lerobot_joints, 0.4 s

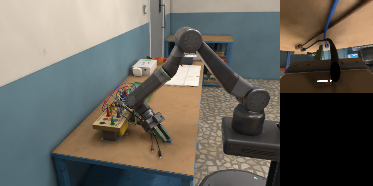R joints -21 56 74 33 90 33, 439 216 17, -69 33 -64, -43 -90 0, 23. Torso joints 322. Base. Camera 294 1139 628, 25 -89 -38, -96 -26 -3
{"j1.pos": -20.6, "j2.pos": 55.5, "j3.pos": 74.1, "j4.pos": 33.3, "j5.pos": 90.0, "j6.pos": 33.5, "grip.pos": 21, "t1.pos": 322.2, "forward.pos": 0.0, "left.pos": 0.0, "turn_left.pos": 0.0}

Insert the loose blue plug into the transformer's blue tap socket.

{"j1.pos": -20.7, "j2.pos": 55.9, "j3.pos": 74.0, "j4.pos": 33.4, "j5.pos": 89.9, "j6.pos": 33.4, "grip.pos": 0, "t1.pos": 322.0, "forward.pos": 0.0, "left.pos": 0.0, "turn_left.pos": 0.0}
